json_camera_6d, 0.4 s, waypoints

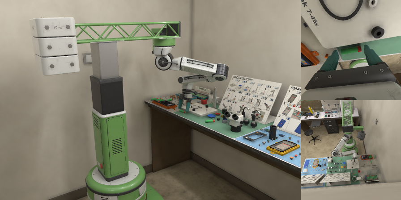R 259 67 2047, -15 98 16, 55 22 -81, 79. Base. Camera 671, -3 -96 -28
{"arm": {"position": [0.259, 0.067, 2.047], "rotation": [0.825, 0.030, 0.564, 0.546, 0.218, -0.809], "gripper": 0.079}, "base": [0.000, 0.000, 0.000]}

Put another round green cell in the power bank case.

{"arm": {"position": [0.259, 0.075, 2.049], "rotation": [0.824, 0.030, 0.566, 0.547, 0.219, -0.808], "gripper": 0.060}, "base": [0.000, 0.000, 0.000]}
